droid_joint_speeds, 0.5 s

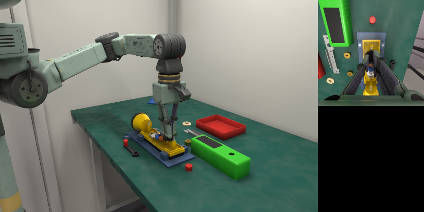R joints -8 104 82 115 74 91 -1, 493 -338 84, 0 0 -100, -95 30 0, 9. Torso joints 601. Base. Camera -29 -739 376, 73 61 -31, 64 -77 -2

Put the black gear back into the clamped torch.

[0.00, -0.01, 0.01, 0.00, 0.01, -0.01, 0.00, 0.79, 0.000, 0.000, 0.000, 0.000]
